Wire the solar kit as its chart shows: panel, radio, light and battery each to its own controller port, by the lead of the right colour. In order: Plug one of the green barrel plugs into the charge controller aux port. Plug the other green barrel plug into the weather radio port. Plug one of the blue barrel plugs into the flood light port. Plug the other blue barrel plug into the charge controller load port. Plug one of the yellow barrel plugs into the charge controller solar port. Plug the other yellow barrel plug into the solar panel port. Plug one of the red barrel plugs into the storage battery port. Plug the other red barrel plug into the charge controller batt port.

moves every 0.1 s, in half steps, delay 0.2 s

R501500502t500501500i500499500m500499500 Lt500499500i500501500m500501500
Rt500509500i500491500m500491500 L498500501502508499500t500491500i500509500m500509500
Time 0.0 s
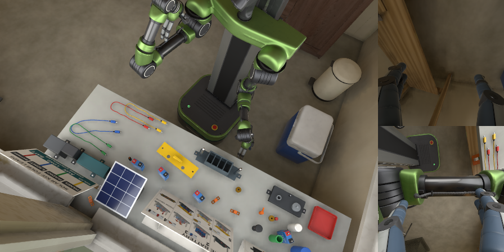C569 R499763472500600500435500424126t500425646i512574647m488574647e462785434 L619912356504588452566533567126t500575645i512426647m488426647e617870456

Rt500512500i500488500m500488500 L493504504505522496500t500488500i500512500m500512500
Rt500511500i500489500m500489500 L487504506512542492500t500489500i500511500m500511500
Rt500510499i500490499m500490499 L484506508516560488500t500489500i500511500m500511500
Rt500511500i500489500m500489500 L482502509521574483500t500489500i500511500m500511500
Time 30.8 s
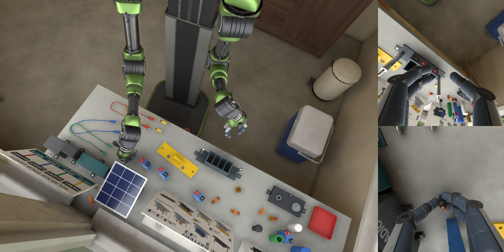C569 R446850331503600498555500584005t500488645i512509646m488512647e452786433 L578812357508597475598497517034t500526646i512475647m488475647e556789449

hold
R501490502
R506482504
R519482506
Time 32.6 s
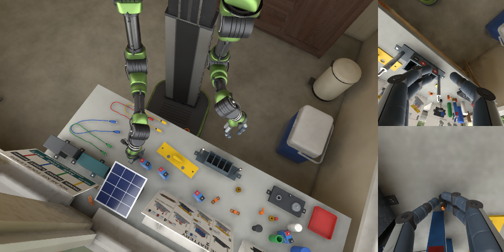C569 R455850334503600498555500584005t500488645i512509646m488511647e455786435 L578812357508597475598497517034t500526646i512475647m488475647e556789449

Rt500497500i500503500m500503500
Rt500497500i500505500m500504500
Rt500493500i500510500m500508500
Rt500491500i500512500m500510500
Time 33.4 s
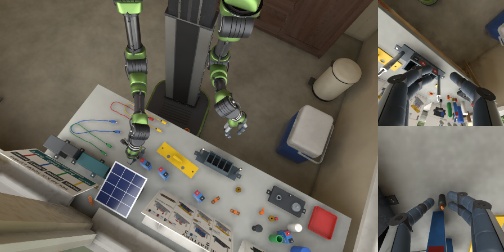C569 R455850334503600498555500584029t500477645i512522646m488523647e455786435 L578812357508597475598497517034t500526646i512475647m488475647e556789449

R499478503
R499462503
R499450503
R499452503
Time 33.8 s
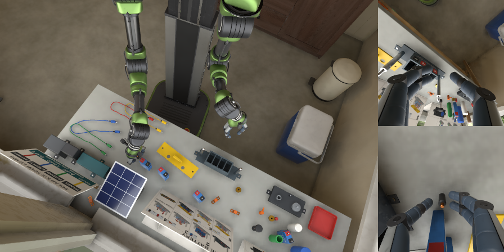C569 R455848334503600498555500584031t500476645i512523646m488524647e455786436 L578812357508597475598497517034t500526646i512475647m488475647e556789449

R499468503
R499484503
hold
hold
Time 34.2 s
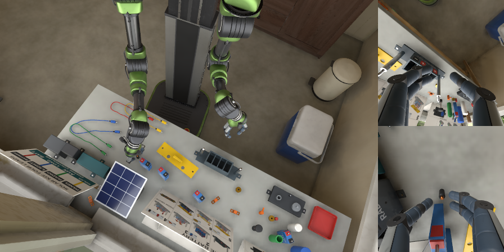C569 R455842334503600498555500584031t500476645i512523646m488524647e455787436 L578812357508597475598497517034t500526646i512475647m488475647e556789449

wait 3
R471486505498508501500t500498500i500502500m500501500
R436474511497518499500
R390462516497530499500
R357462521498538496500
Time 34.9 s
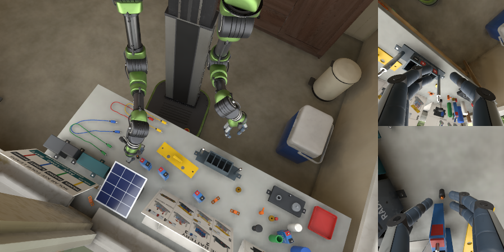C569 R453841334503600498556500583032t500475645i512524646m488524647e454787436 L578812357508597475598497517034t500526646i512475647m488475647e556789449

R333478524498542496500
R330502526498544496500
R347532524497540499500
R376552521498536501500
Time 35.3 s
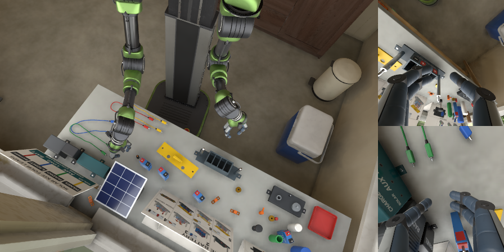C569 R434836337504600496570500572034t500474645i512525646m488525647e450787437 L578812357508597475598497517034t500526646i512475647m488475647e556789449

R418562515498526501500
R455558509498518501500
R482540504
hold
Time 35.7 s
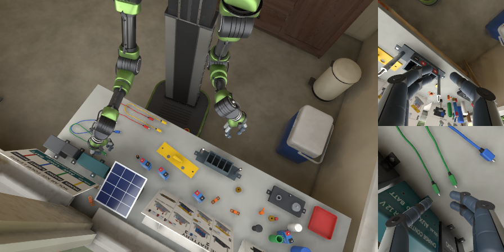C569 R411844340504600494584499554034t500474645i512525646m488525647e444786436 L578812357508596475598497517034t500526646i512475647m488475647e556789449

hold
R501502502
hold
hold
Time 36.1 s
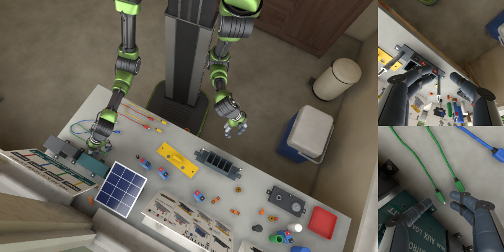C569 R410848340504600494585500552034t500474645i512525646m488525647e444786436 L578812357508596475598497517034t500526646i512475647m488475647e556789449

hold
Rt500503500i500497500m500497500
R500502500500504500500t500504499i500497499m500496499
R502508499500506500500t500503500i500497500m500498500
R502512499500508500500t500505499i500496499m500495499
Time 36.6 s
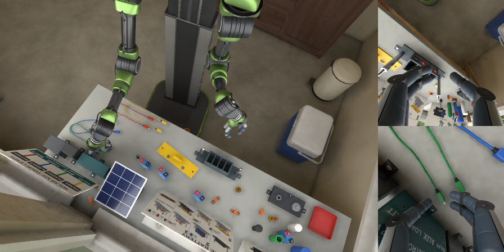C569 R410848340504600494585500552032t500475645i512524646m488524647e444786436 L578812357508597475598497517034t500526646i512475647m488475647e556789449

R502514499500508500500t500510497i500492498m500491498
R502514499t500499500i500500501m500501500
R500512500t500496501
R501514502m500505501
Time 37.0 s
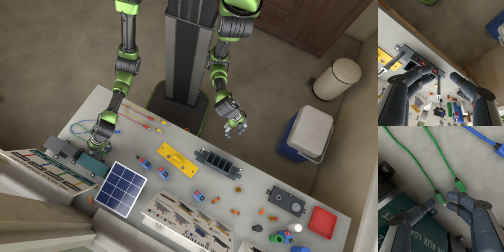C569 R410851339503600494588500548018t500483643i512518645m488517645e444786435 L578812357508596475598497517034t500526646i512475647m488475647e556789449

R501514502i500502500
R501514502
R501514502
R501498502
